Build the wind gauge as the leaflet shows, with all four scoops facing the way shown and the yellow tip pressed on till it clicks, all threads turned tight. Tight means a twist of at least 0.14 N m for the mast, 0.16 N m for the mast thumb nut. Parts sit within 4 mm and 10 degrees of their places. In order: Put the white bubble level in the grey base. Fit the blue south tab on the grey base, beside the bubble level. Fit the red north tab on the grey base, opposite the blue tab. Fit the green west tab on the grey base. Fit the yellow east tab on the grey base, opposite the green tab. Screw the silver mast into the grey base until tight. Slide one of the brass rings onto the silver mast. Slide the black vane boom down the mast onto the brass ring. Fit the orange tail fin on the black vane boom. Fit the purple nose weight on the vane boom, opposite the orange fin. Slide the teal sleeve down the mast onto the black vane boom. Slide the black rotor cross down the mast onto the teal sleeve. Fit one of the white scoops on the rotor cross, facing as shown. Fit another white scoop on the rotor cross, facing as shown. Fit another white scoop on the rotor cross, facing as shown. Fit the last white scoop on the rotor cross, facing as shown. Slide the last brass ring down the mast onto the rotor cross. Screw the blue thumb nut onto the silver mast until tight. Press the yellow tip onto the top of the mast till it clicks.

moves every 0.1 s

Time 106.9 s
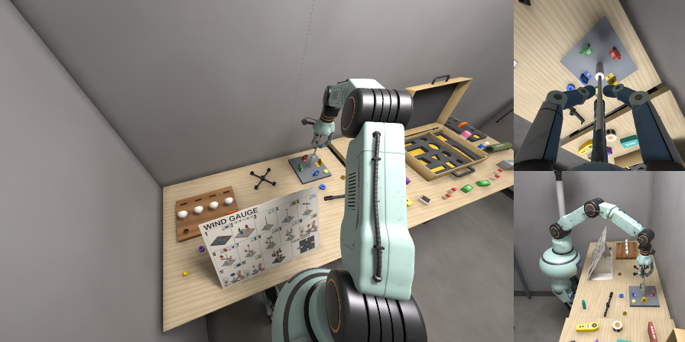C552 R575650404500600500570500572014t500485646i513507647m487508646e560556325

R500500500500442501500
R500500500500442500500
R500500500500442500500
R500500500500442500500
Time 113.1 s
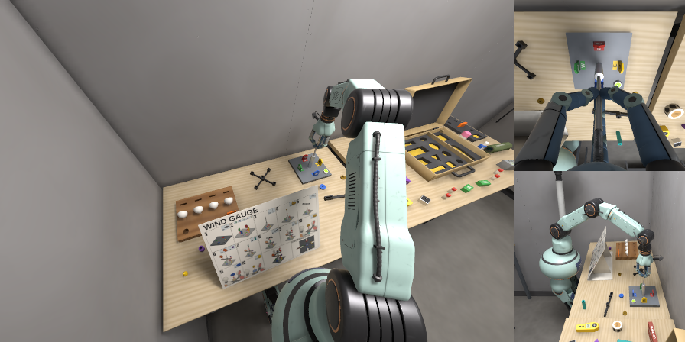C552 R575650405500600500598500481001t500490646i507504646m493504646e560557325

R499498501500557500500
R499499501500558499500
R499499501501557499500
R499499501501550500500
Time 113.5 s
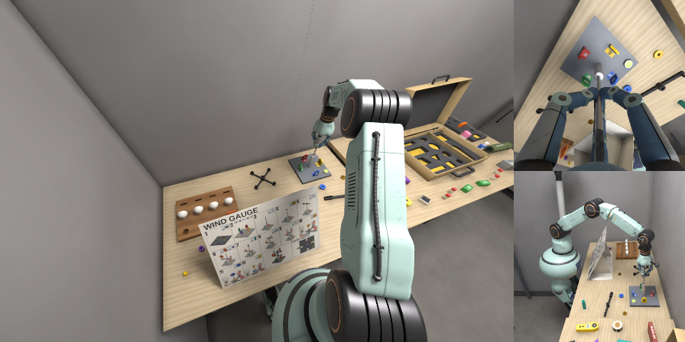C552 R575650404500600500540500408001t500490646i507504646m493504646e560557325

R499498501500540500500
R499498501500523500500
hold
hold
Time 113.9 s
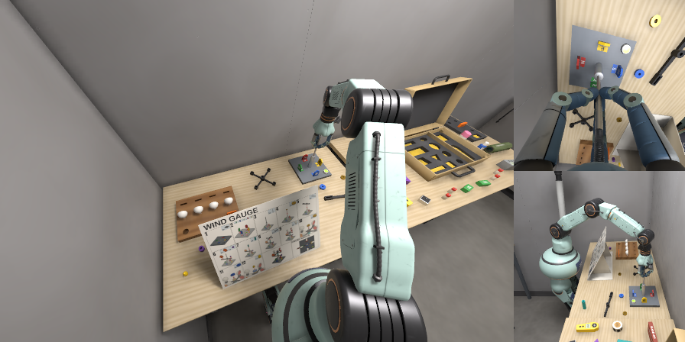C552 R575650404500600500502500400001t500490646i507504646m493504646e560556325

hold
R500499501500496500500t500512494i485490490m513490491
R500499501500491500500t500499500i499500500m501500500
R500499501500479500500t500498500i502501500m498501500
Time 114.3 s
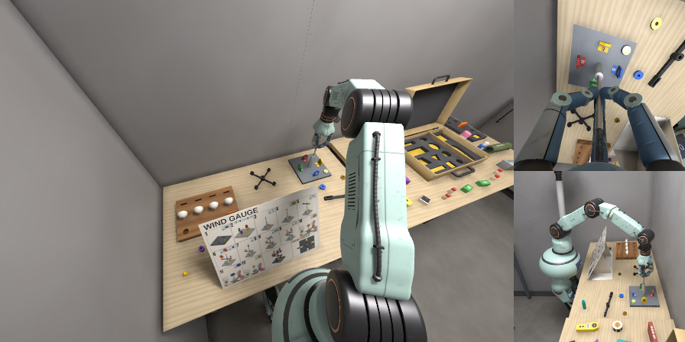C552 R575650404500600500508500400003t500490646i508505647m492505646e560557325

R499499501500466500500t500496499i504501499m497502499
R499500501500456500500t500497500i503500499m498501499
R500500500500448500500t500499500
R500500500500446501500
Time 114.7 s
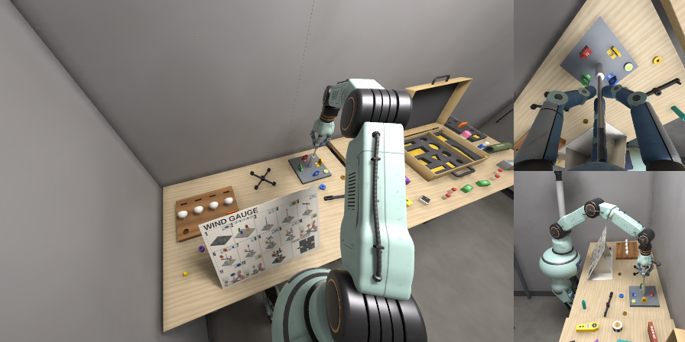C552 R575650405500600500565500424010t500486646i511506646m489506646e560556325

R500500500500445501500i502501500m499501500
R501500500500445500500t500499500m498501500
R500500500500445500500
R500500500499446500500i501501500
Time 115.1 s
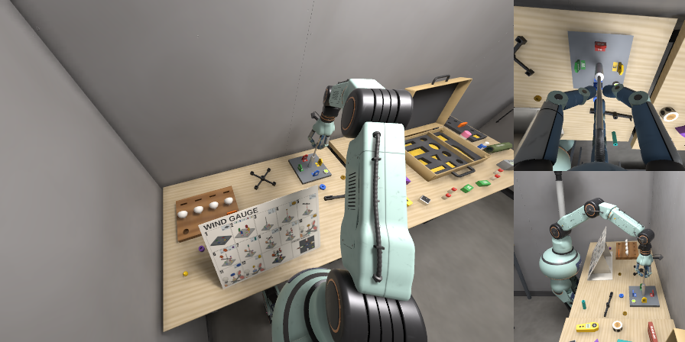C552 R575650405500600500599500487012t500486646i513507646m488507646e560556325

R500500500499445500500t500499501m499500501
R500500500500445500500
R500500500500445501500
R500500500500445501500
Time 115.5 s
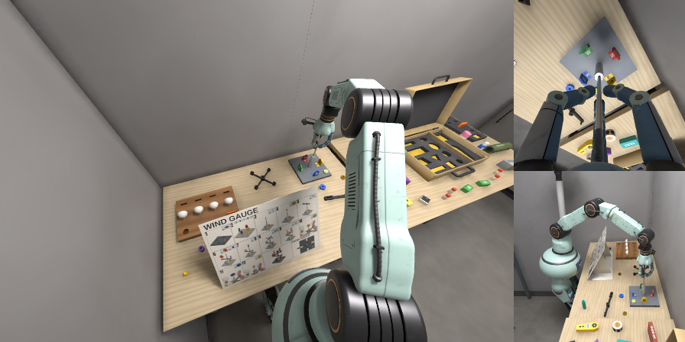C552 R575650405500600500570500572015t500485647i513508646m487507647e560556325

R500500500500446500500
R500500500500453500500
R500500500499463500500
R500500500500478500500
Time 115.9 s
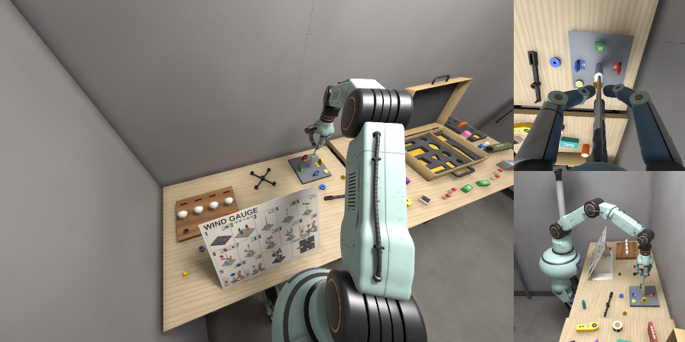C552 R575650405500600500513500599014t500485647i513508646m487507647e560557325

R500500500500493500500
hold
hold
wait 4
R500501500
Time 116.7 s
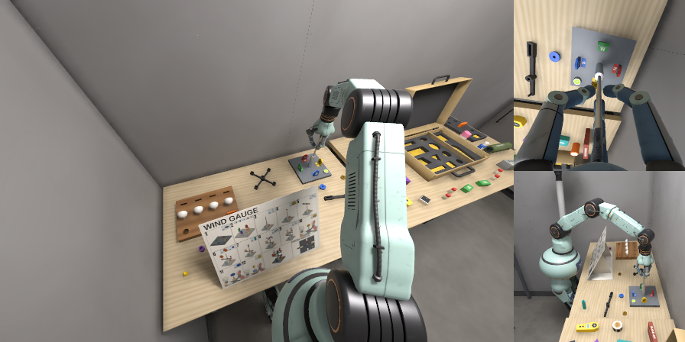C552 R575650405500600500501500600014t500485647i513508646m487507647e560557325

hold
hold
hold
Rt500505500i496498500m505497500
hold
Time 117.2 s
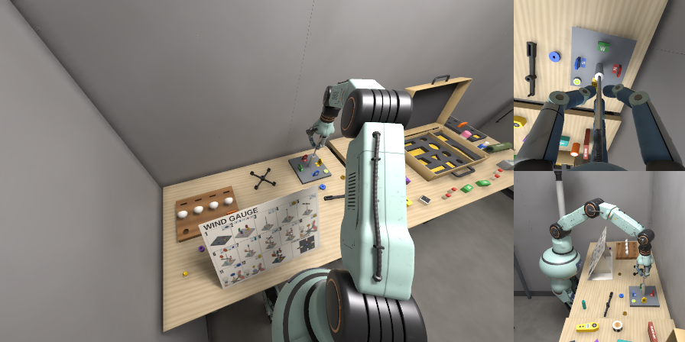C552 R575650405500600500501500600013t500486647i513507646m488507647e560557325

Rt500505500i496498500m505497500
Rt500501500i496498500m505497500
Ri496498500m501500499
Rt500502499i499499499m503498498
Rt500512494i489494492m514492491
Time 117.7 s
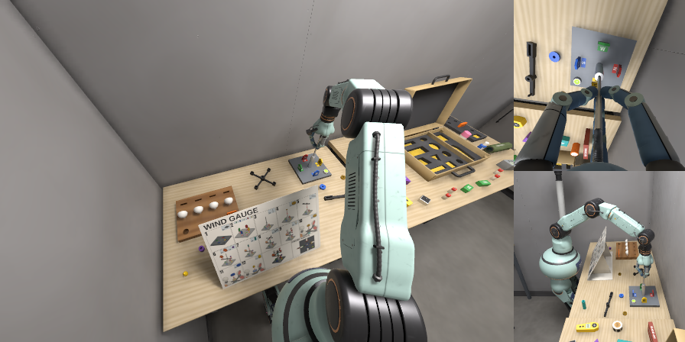C552 R575650405500600500501500600005t500489647i509505647m491505647e560557325

Rt500518490i481489486m523487485
Rt500518489i480488485m523487483
Rt500517490i480489486m522487484
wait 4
R499498500
hold
hold
R499499500500511500500t500520488i477487482m526484480
R499499500500523500500t500522486i474485479m528483476
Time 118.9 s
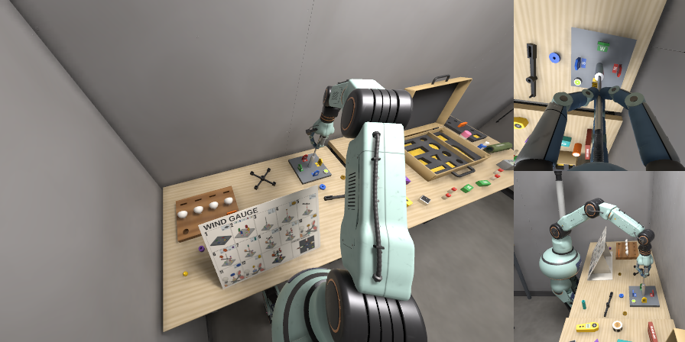C552 R575650405500600500507500600002t500491646i508504646m493505647e560557325

R499498500500531500500t500523485i473485478m529482475
R499499500500535500500
R499499500501537500500
R499498500501538500500
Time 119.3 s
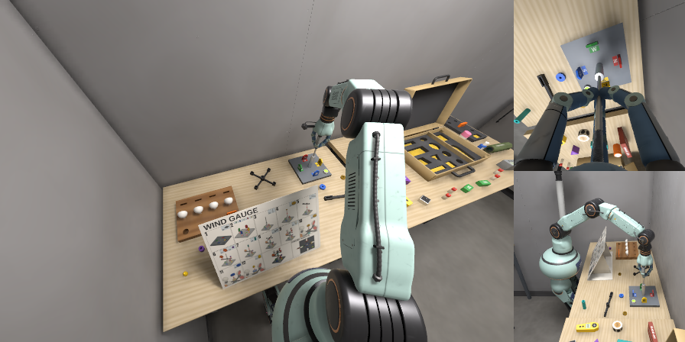C552 R575650405500600500554500584002t500491646i508504645m493505647e560557325

R499498500500538500500
R499499501500538500500
R499499501500538500500
R499498500500538500500
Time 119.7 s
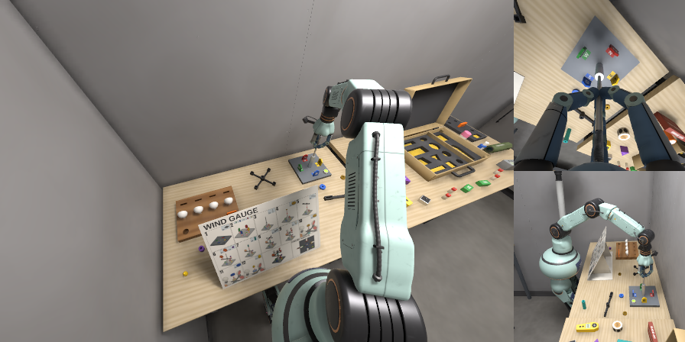C552 R575650405500600500588500548002t500491646i508504645m493505647e560557325

R499498500500538500500i473486478m528480474
R499499501501538500500
R499499501501538499500
R499498500500538499500
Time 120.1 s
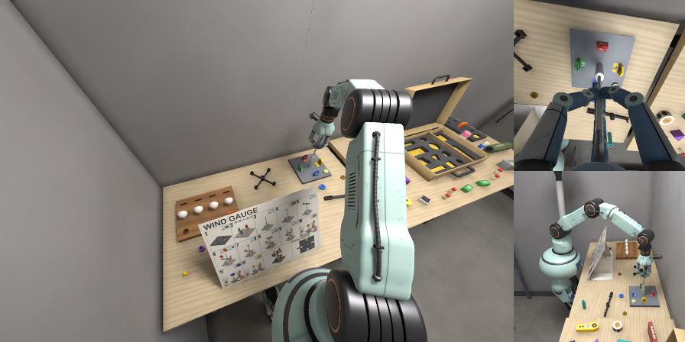C552 R575650405500600500599500486001t500491646i508503645m494506646e560557325

R499498501500538500500
R499498501501538500500i471488478m526478475
R499498501501539500500
R499498501500537500500i469491478m524476476
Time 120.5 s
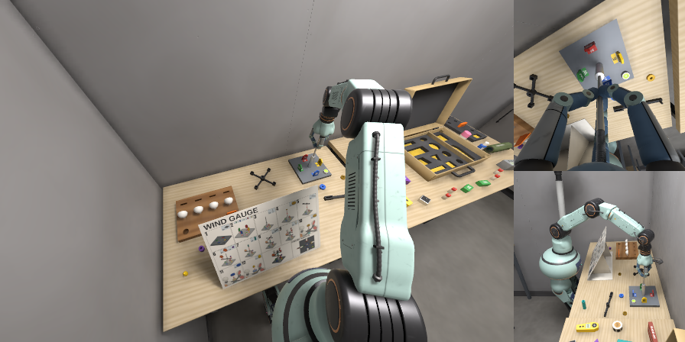C552 R574650405500600500576500435002t500492646i510501645m496508646e560557325

R500498501500533500500
R500498501501526500500i468493477m521473476
R500498501501515499500
Rt501522486i468495478m520471476
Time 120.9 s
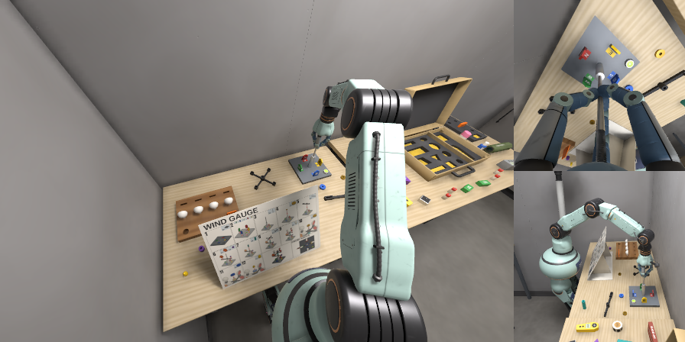C552 R574650405500600500547500411002t500492645i510500645m498509646e560557325

R500498500500501500500
Rt501522486i467496478m519470476
Rt501517490i474494483m518477481
Rt500506497i491499496m506492496
Rt500499500i501501500m499501500
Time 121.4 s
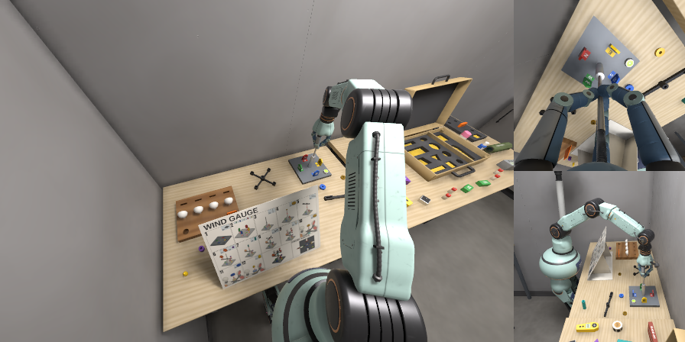C552 R574650405500600500546500411003t500492646i510499645m498509646e560557325

R500499501t500497500i502502500m497501500
Rt500495499i503503499m496502499
Rt500482500i514511500m482506499
Rt500482501i514512501m477508499
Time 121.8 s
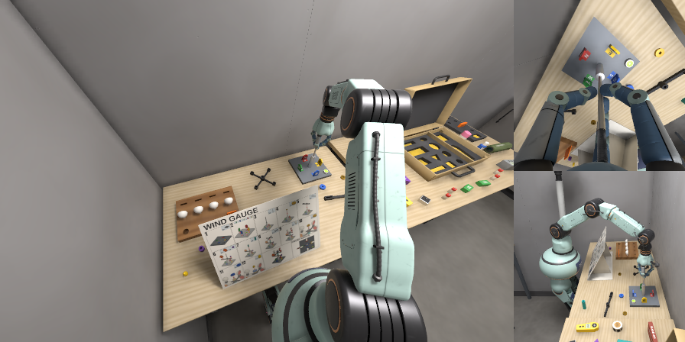C552 R575650405500600500546500411015t500484646i515504645m491513646e560557325

Ri510510501m482504500
Rm492500501
hold
R500500499500500501500i500501500m501498501
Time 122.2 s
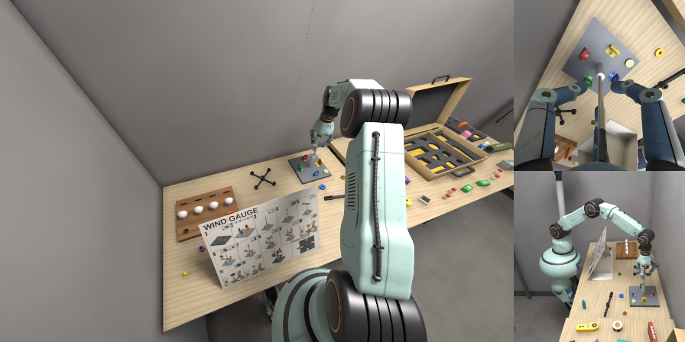C552 R574650405500600500546500411043t500471647i525514646m474516646e560557325

R501500499501503508500
R503501499502507516500
R505502499502507522500
R504502499502506525500
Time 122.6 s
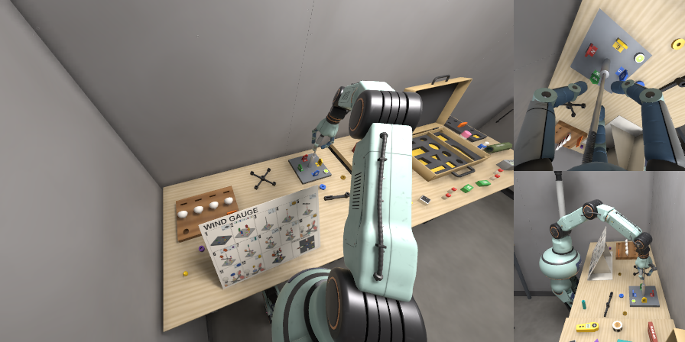C552 R575650405479598503538511408042t500471647i525514646m475515647e567558325

R504503500503504526500
R504506500504501526500
R503515499503500520500
R502523500502500513500
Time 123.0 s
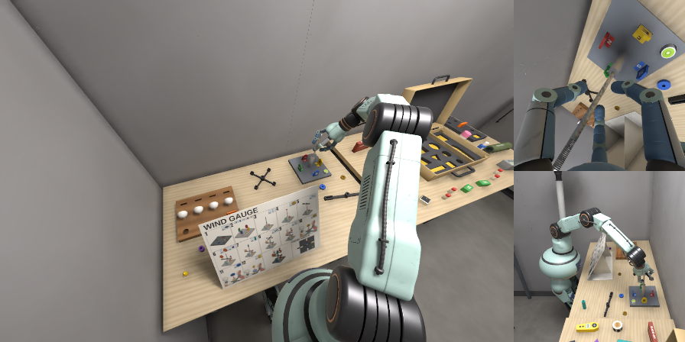C552 R575653405447585508529526408042t500471647i525514646m475515647e578567326

R500529500501500507500
R500531500
R500530499
R500528499
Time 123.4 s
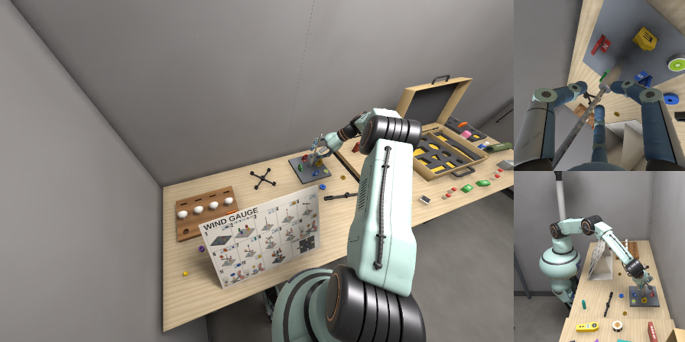C552 R575664405442581508527529408042t500471647i525514646m475515647e581576328

R499521500
R500513500
R500506500
R500501500
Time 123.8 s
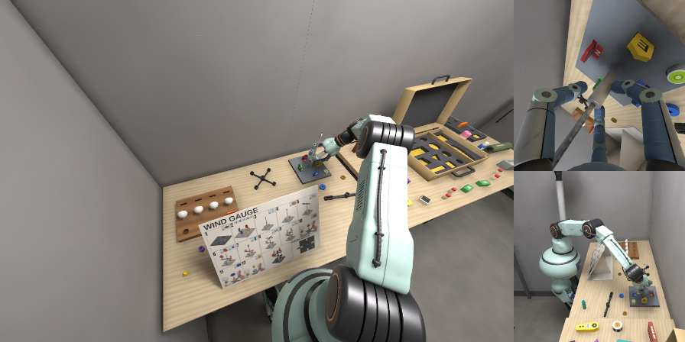C552 R575672404442581508527529408042t500471647i525514646m475515647e581580330

hold
hold
Rt500505500i496498500m504497500
hold
Rt500505500m505497500
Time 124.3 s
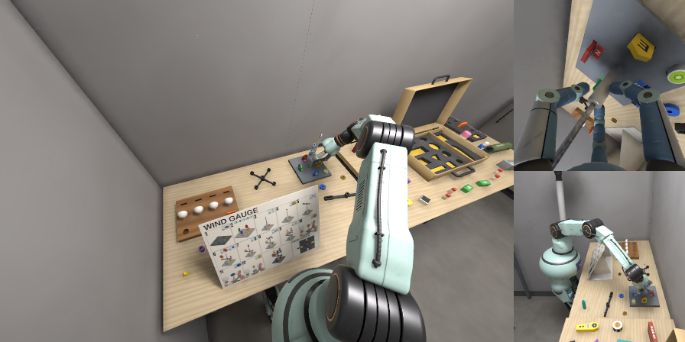C552 R575672405442581508527529408035t500475647i522513646m478513647e581580330

Rt500505500i496498500m505497500
Rt500505500i496498500m505497500
Rt500505500i500501500m505497500
Rt500505500i501501500m505497500
